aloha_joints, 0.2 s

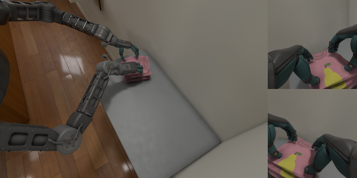R joints 37 9 -54 86 -5 -59 72, 630 55 94, 29 30 -91, 96 -11 27, 67, tips 16 7 125, 21 89 125, 4 89 125, -12 90 122. L joints 46 46 -64 93 36 -30 53, 646 155 93, 22 -37 -90, -95 12 -28, 66, tips 15 -8 124, 21 -89 126, 4 -89 125, -12 -90 122. Torso joints 374. Base. Camera 444 -500 816, 18 50 -85, 95 -30 2
[0.804, 0.804, -1.112, 1.615, 0.629, -0.530, 0.924, 0.69, 0.015, -0.008, 0.124, 0.021, -0.089, 0.126, 0.004, -0.089, 0.125, -0.012, -0.090, 0.122, 0.641, 0.162, -0.950, 1.494, -0.079, -1.034, 1.253, 0.70, 0.016, 0.007, 0.125, 0.021, 0.089, 0.125, 0.004, 0.089, 0.125, -0.012, 0.090, 0.122, 0.374, 0.000, 0.000, 0.000]

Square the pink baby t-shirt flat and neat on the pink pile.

[0.794, 0.811, -1.108, 1.627, 0.618, -0.531, 0.932, 0.74, 0.013, -0.003, 0.124, 0.021, -0.089, 0.126, 0.004, -0.089, 0.126, -0.013, -0.090, 0.122, 0.635, 0.164, -0.952, 1.503, -0.086, -1.039, 1.256, 0.75, 0.015, 0.002, 0.124, 0.021, 0.089, 0.125, 0.004, 0.089, 0.125, -0.012, 0.090, 0.122, 0.373, 0.000, 0.000, 0.000]
